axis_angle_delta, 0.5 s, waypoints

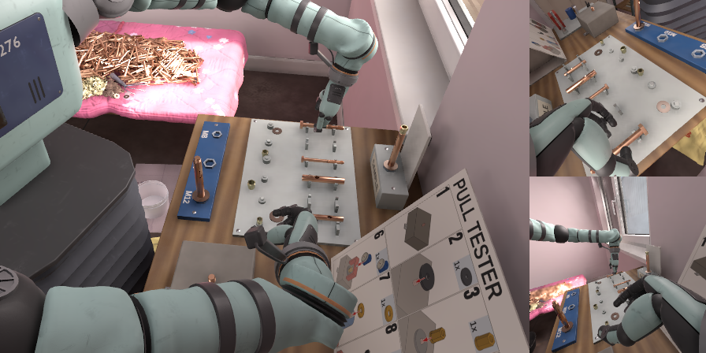R 437 95 176, -78 27 -57, 33 95 0, 21, tips 13 16 104, 13 62 106, 5 37 62. L 371 519 46, -37 29 -88, -29 87 40, 22, tips 14 -15 91, 14 -63 92, 6 -37 62. Base. Camera 576 -256 668, -27 64 -72, 90 43 4

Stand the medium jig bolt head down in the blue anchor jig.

right position: -0.1 0.0 0.0; gripper: 2.1; thumb: 0.0 0.1 0.0; index: 0.0 0.0 0.0; middle: 0.0 0.0 0.0
left position: 0.7 1.2 -0.2; rotation: 0.45 0.68 0.58 6.3; gripper: 2.3; thumb: 0.0 0.0 0.0; index: 0.0 0.0 0.0; middle: 0.0 0.0 0.0
base: 0.0 0.0 0.0
